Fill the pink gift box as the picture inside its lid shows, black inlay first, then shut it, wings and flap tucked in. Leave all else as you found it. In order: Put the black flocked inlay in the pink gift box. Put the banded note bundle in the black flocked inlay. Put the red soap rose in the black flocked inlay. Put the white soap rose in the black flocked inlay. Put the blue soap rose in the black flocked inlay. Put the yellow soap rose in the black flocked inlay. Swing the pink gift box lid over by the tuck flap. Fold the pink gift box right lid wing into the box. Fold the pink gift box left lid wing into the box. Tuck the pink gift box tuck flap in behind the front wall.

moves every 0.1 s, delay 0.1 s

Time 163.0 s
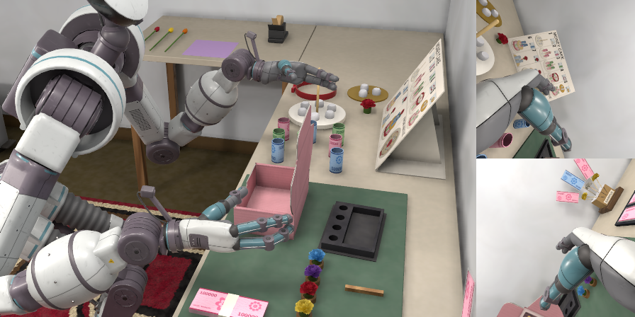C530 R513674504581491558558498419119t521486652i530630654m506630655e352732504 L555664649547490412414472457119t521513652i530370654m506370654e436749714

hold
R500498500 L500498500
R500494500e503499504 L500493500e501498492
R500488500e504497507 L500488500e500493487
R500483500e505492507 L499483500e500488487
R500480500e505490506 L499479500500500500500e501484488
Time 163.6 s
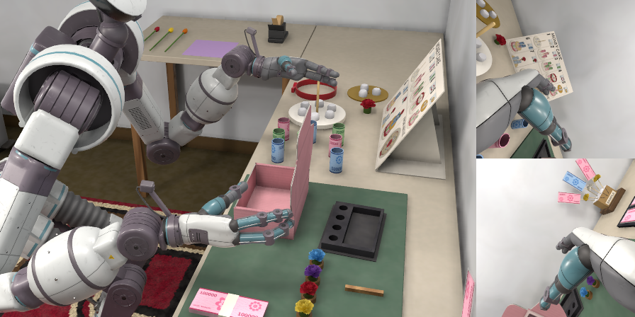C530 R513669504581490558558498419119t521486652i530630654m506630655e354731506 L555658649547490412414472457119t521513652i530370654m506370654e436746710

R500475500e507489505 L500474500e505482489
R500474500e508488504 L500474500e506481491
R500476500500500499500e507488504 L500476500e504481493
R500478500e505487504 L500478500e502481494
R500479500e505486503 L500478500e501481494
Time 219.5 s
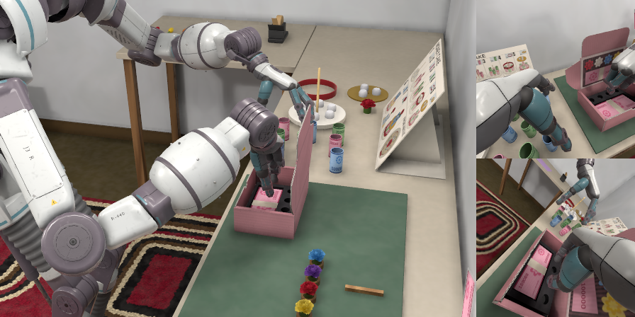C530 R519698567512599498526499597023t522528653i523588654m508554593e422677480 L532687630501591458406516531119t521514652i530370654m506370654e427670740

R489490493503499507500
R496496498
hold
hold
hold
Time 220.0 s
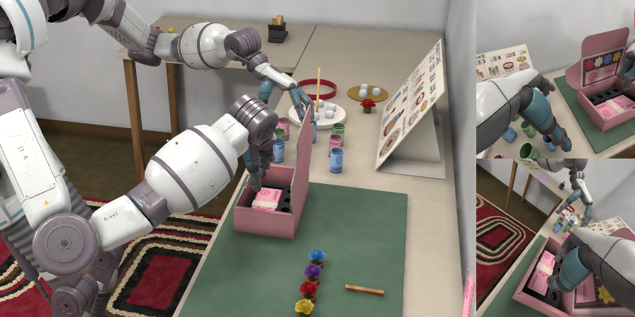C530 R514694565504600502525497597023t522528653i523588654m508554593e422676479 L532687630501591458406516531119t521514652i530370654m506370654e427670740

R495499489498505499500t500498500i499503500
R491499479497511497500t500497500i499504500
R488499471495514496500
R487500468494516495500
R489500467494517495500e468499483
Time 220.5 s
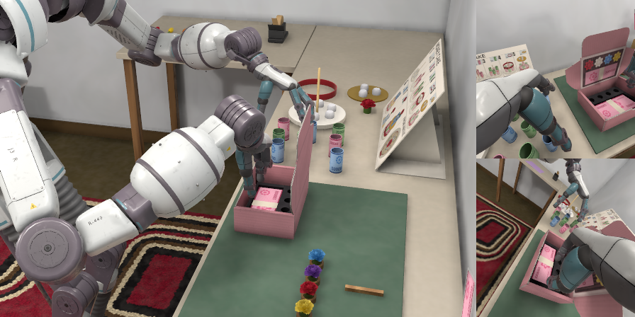C530 R510694555508600495541502591027t521525653i522591654m508554593e410675471 L532687630501591458406516531119t521514652i530370654m506370654e427670740

R492501467494517496500
R495501468494517495500
R496502469493517495500
R498503470493517495500
R501503470493517495500
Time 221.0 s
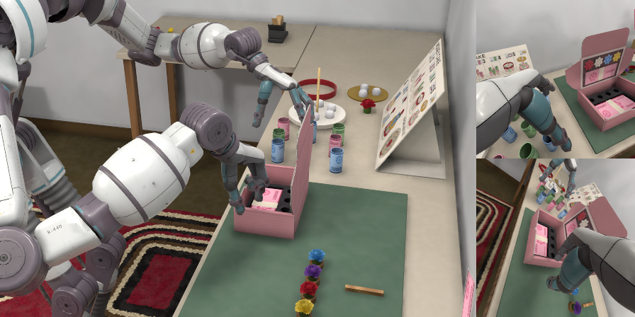C530 R507694536513597480568506573027t521525653i522591654m508554593e396674465 L532687630501591458406516531119t521514652i530370654m506370654e427670740

R503503471494517495500
R505504472494517496500
R507505473493517496500
R509506474493517495500
R511506476493517495500
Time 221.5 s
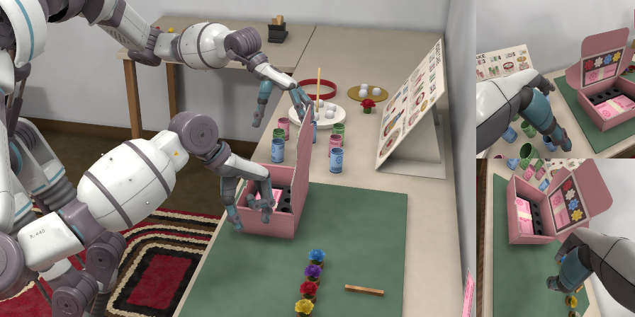C530 R509696520512593465588507546027t522525653i522592654m508554593e391676465 L532687630501591458406516531119t521514652i530370654m506370654e427670740

R514506477493516495500
R516507478493517495500
R519508479493517495500
R521508481493517496500
R524509483493517496500
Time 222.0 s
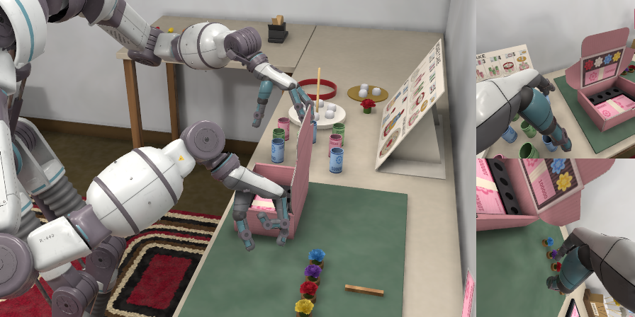C530 R517699507506587451599502516027t522525653i522592654m508554593e396682472 L532687630501591458406516531119t521514652i530370654m506370654e427670740

R527510486493517495500
R528509488493516495500
R524508491494513496500
R519506494495509497500
R510504497497505499500
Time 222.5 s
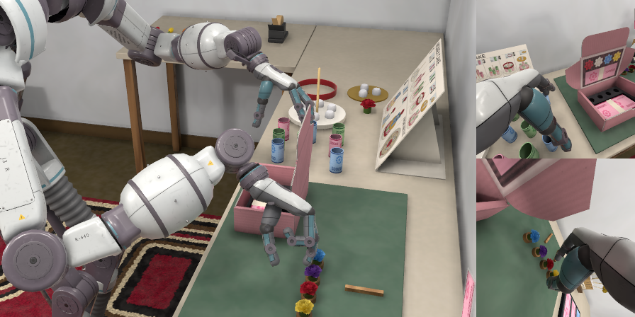C530 R529703499498582442599495489027t522525653i522592654m508554593e406686482 L532687630501591458406516531119t521514652i530370654m506370654e427670740

R503501500
hold
hold
hold
hold
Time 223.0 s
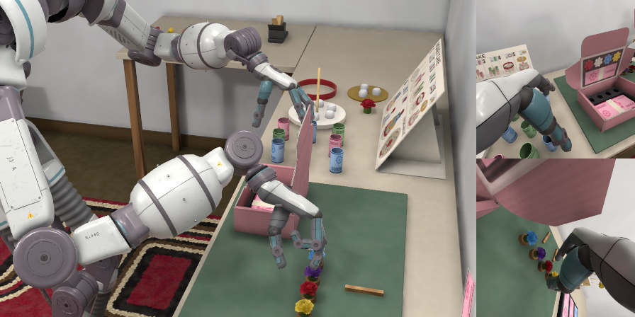C530 R531704498496580440599493485027t522525653i522592654m508554593e408687484 L532687630501591458406516531119t521514652i530370654m506370654e427670740

hold
R509506494
R516512488500500499500
R515515487
R509516488e499498496
R504516489
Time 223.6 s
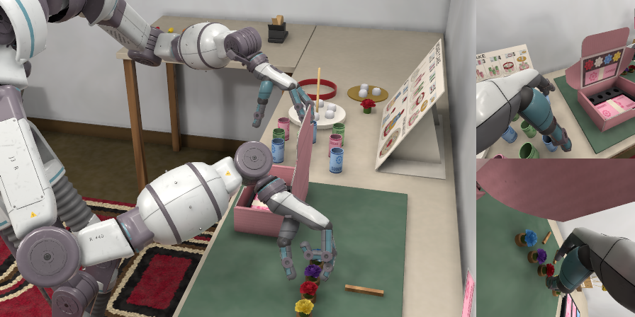C530 R537709494496580440599493484027t522525653i522592654m508554593e410686485 L532687630501591458406516531119t521514652i530370654m506370654e427670740

R501514491
R499508495
R500502498
hold
hold
Rt500503500i500499500
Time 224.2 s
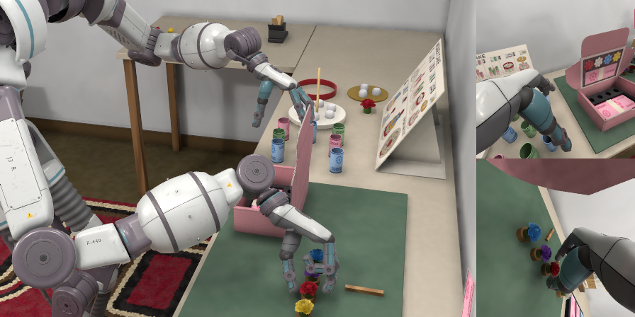C530 R537714490497580440599493485027t522525653i522592654m508554593e408686483 L532687630501591458406516531119t521514652i530370654m506370654e427670740

Rt500506500i500496500
hold
Rt500504500i501496500
Rt500504500i501496500
Ri500496500
Ri500496500
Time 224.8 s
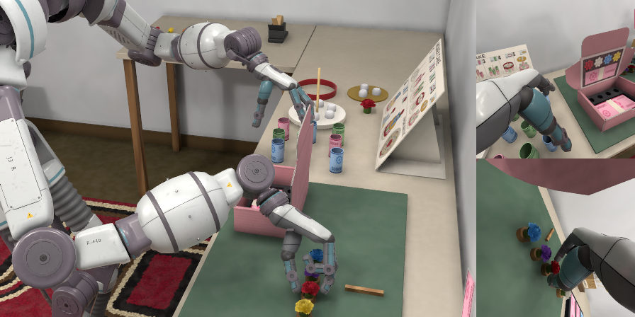C530 R537714490497580440599493485018t522532653i523586655m508554593e408686483 L532687630501591458406516531119t521514652i530370654m506370654e427670740

Rt500501500i500499500
Rm500500498
hold
Rt500502500i500498500m500500498
Rm500500498
